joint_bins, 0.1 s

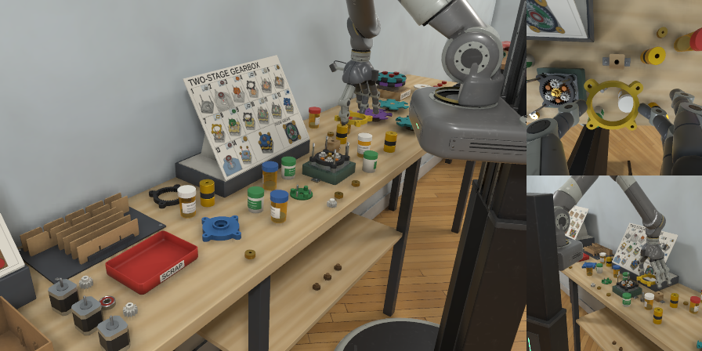R joints 14 45 -56 122 43 52 0, 279 -393 155, 0 -1 -100, -52 -85 0, 86, tips 0 -58 176, 30 100 175, 0 51 178, -30 95 176. Torso joints 892. Base. Camera 363 1117 647, 13 -89 -44, -99 -15 1

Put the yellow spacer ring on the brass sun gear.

116 125 127 135 131 124 135 119 128 128 128 128 128 128 128 128 128 128 128 128 128 128 128 128
